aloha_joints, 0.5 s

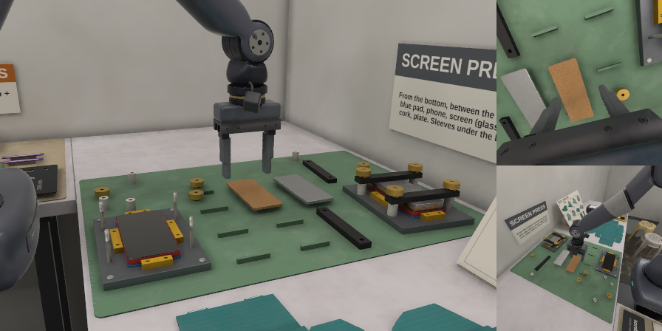R joints -9 45 86 0 49 99, 528 70 66, 0 -1 -100, -100 1 0, 68. Torso joints 523. Base. Camera 236 -635 320, 37 88 -31, 92 -38 1
[-0.150, 0.793, 1.494, -0.008, 0.855, 1.731, 0.62, 0.523, 0.000, 0.000, 0.000]

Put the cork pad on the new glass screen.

[-0.163, 0.870, 1.425, -0.005, 0.840, 1.740, 0.62, 0.523, 0.000, 0.000, 0.000]
